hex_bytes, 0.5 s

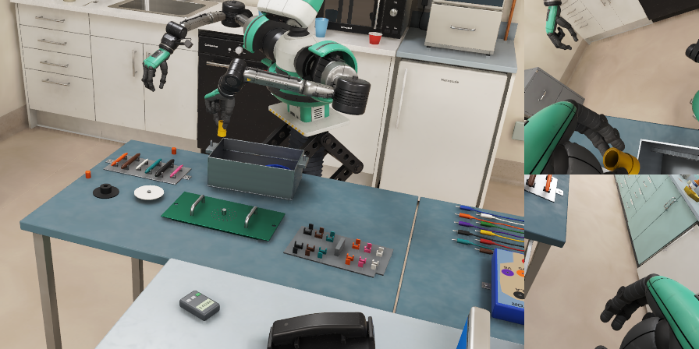R -351 777 2245, 1 100 0, -74 0 -67, 25, tips 15 27 125, 24 67 126, 6 66 125, -10 40 66, -21 39 60. L -79 730 1802, -2 100 0, 44 1 -90, 16, tips 15 -31 124, 24 -61 126, 6 -63 125, -10 -43 56, -22 -42 51. Base. Camera 1750, 3 45 89, 100 -6 0

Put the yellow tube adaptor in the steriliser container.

800800800800800800BDD800800800800800800800800800800800800800800800A95B7095A8057FB874FBE800800800800800800800800800800800800800800800800800800
